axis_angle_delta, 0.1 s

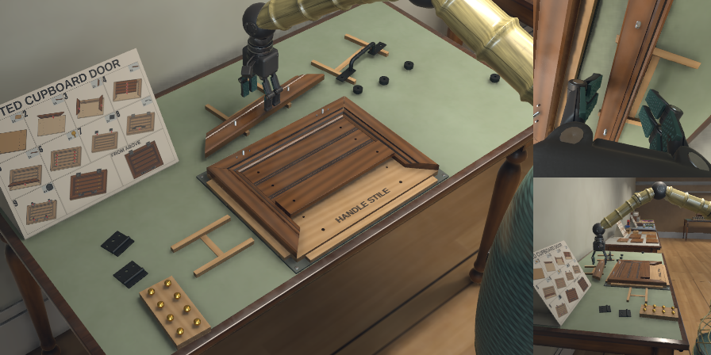R 961 -269 63, 0 0 -100, 99 -11 0, 72. Base. Camera -38 1002 1361, 43 -56 -70, -79 -62 1

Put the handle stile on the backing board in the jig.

position: 0.0 0.0 -1.9; rotation: 0.63 -0.78 0.03 0.3
base: 0.0 0.0 0.0
